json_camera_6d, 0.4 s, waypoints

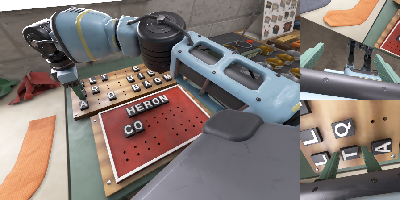R -275 -32 480, 0 66 75, 45 67 -59, 50. L -303 48 6, 0 67 74, 79 -46 41, 110. Base. Head -38 48. Camera 1171, 0 -67 -74
{"right": {"position": [-0.275, -0.032, 0.480], "rotation": [0.893, -0.341, 0.293, 0.449, 0.670, -0.591], "gripper": 0.050}, "left": {"position": [-0.303, 0.048, 0.006], "rotation": [-0.614, -0.586, 0.528, 0.789, -0.458, 0.409], "gripper": 0.110}, "base": [0.000, 0.000, 0.000], "head": [-0.662, 0.838]}

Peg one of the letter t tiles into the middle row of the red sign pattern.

{"right": {"position": [-0.275, -0.031, 0.482], "rotation": [0.893, -0.340, 0.294, 0.450, 0.670, -0.590], "gripper": 0.010}, "left": {"position": [-0.303, 0.048, 0.006], "rotation": [-0.614, -0.587, 0.528, 0.789, -0.458, 0.409], "gripper": 0.110}, "base": [0.000, 0.000, 0.000], "head": [-0.661, 0.838]}
